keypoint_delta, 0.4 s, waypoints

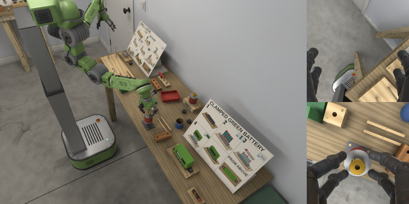R 16 983 822, 14 98 15, 78 -1 -62, 35, tips 18 -25 147, 18 25 147, -18 25 147, -18 -25 147. L -373 925 1723, 10 98 18, 97 -5 -25, 126, tips 18 74 147, 18 -74 147, -18 -74 147, -18 74 147. Base. Camera 1113, 3 74 68, 100 -4 0

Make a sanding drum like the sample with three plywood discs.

R514497517460505424475506504t500500500i500500500m500500500r500501500 L499500501500501500500501500 B500500500
